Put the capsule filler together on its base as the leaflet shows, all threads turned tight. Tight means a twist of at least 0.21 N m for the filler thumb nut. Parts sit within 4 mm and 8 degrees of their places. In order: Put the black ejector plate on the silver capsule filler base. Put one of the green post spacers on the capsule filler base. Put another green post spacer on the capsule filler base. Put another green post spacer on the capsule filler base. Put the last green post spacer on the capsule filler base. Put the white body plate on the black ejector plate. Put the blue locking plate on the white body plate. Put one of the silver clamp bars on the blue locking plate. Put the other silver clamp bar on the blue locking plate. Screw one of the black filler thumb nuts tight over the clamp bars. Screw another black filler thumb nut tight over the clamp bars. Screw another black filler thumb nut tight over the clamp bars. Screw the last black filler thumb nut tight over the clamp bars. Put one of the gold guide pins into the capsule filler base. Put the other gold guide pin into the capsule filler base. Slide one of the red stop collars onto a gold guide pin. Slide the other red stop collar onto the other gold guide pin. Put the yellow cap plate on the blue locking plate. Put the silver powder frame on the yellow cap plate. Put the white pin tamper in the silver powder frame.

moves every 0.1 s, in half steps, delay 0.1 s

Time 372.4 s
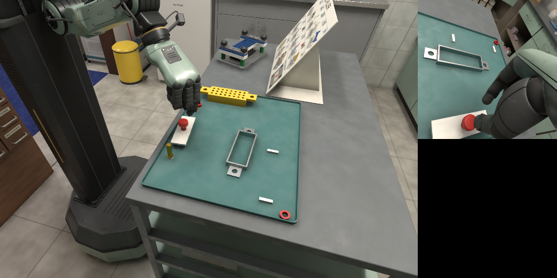C542 R484595383500600501563501422010t519536649i521577650m508552590r487548580e395560454

R459508432
R471512450
R481518469
R489516485
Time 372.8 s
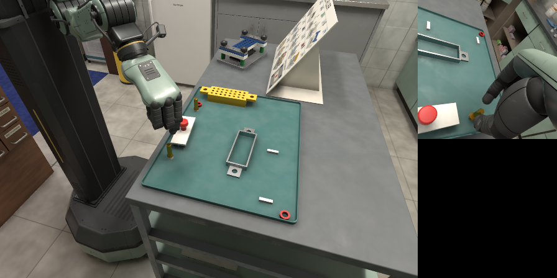C542 R475597368500600501563500422010t519535649i520577650m508552590r487548580e400560453

hold
hold
R502502500
R508516494500498500500
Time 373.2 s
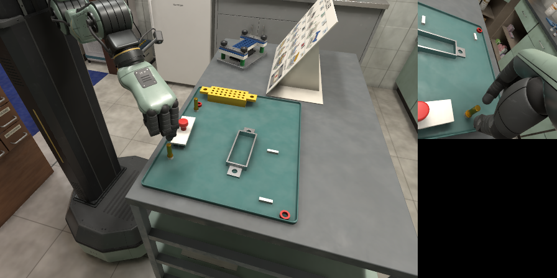C542 R473599366500600500563500422010t519535649i520577650m508552590r487548580e400560453

R512530486
R512540486
R509544490
R503538495498500500500
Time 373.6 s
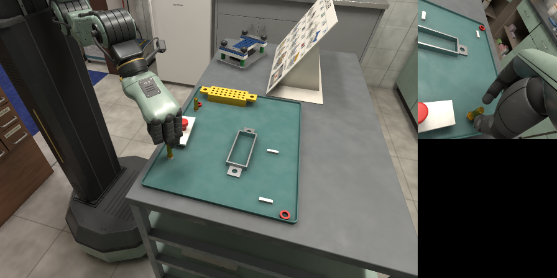C542 R475605364500600500563500423010t519535649i521577650m508552590r487548580e401560452

R500526498
R500514502
hold
hold
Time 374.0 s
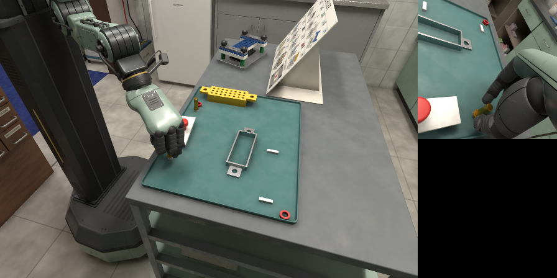C542 R476611363500600500563500423010t519535649i521577650m508552590r487548580e401560452

hold
R500500498
R501500496
hold
hold
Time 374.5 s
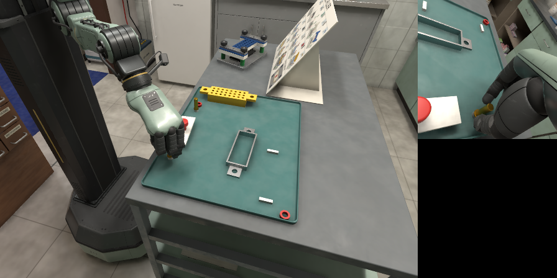C542 R476612363500600500563500423010t519535649i520577650m508552590r487548580e401560452

hold
Rt500505500i500496500
Rt500507500i500495500
Ri501494500
Rt500506500i501494500
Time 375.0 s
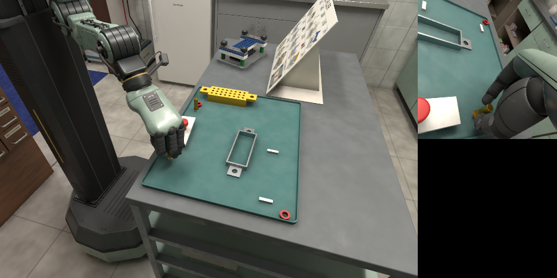C542 R476611363500600500563500423006t519539649i521574650m508552590r487548580e401560452

Rt500505500i501494500
Rt500500499i500496500
Rt501506498i501494498m500500499r500500499
Rt502512496i502489496m500500496r500500496
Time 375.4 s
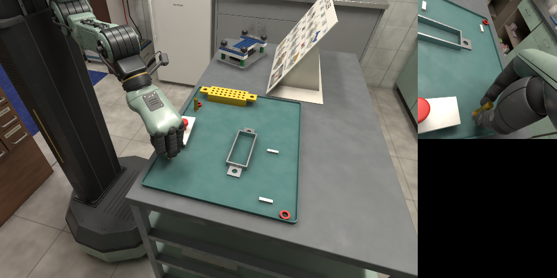C542 R476611363500600500563500423000t519542649i521570651m508552590r487548580e401560452

Rt502517494i503486494
Rm500500496r500500496
R500490500t502517495i502485495m500500496r500500497
R501478502t502515495m500500496r500500497
